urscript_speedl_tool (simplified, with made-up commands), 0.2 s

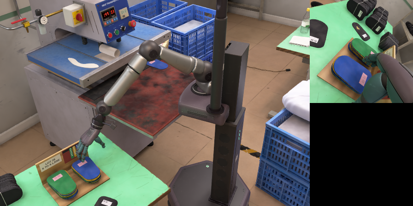R -363 1171 1243, 0 100 0, -71 0 -70, 96, tips 15 -18 120, 21 112 121, 4 111 123, -13 112 118, -28 108 100. Base. Camera 1296, -3 58 82, 100 5 0

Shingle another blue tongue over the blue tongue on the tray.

speedl(in_tool([0.005, 0.072, 0.060, 0.00, 0.00, 0.00]), a=5)
rq_move(0)
set_thumb([0.000, 0.000, 0.000])
set_index([0.000, 0.000, 0.000])
set_middle([0.000, 0.000, 0.000])
set_ring([0.000, 0.000, 0.000])
set_little([0.000, 0.000, 0.000])
set_base([0.000, 0.000, 0.00])
